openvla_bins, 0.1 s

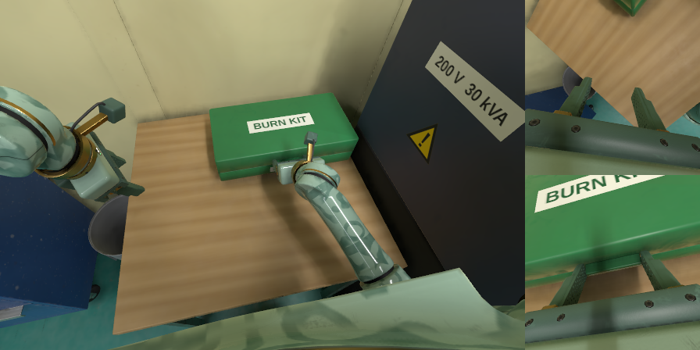R 80 -39 685, -15 -28 95, 98 -16 11, 80. L -256 2 449, 4 22 98, 62 76 -19, 60. Base. Head -11 56. Camera 617, 0 -56 -83

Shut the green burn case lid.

128 128 127 128 128 128 210 128 128 128 128 128 128 138 128 128 128 128 128
